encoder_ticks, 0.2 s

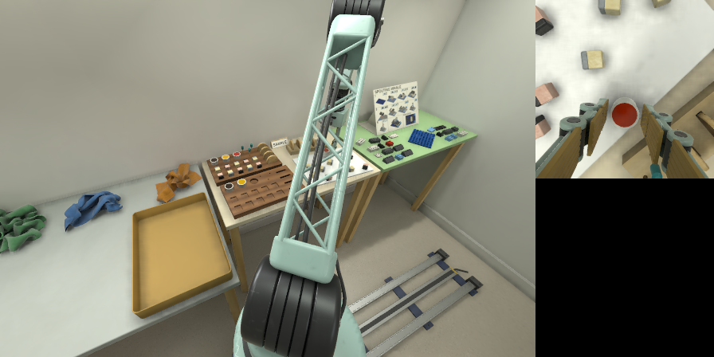R joints 84 54 78 0 47 15, 135 -925 50, 0 0 -100, 99 -15 0, 50. Torso joints 102. Base. Camera 15 134 738, 31 -68 -67, -91 -41 0
2999,2664,2939,2048,2588,2217,50,102,0,0,2048

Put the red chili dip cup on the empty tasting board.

2999,2665,2939,2048,2588,2211,37,102,0,0,2048
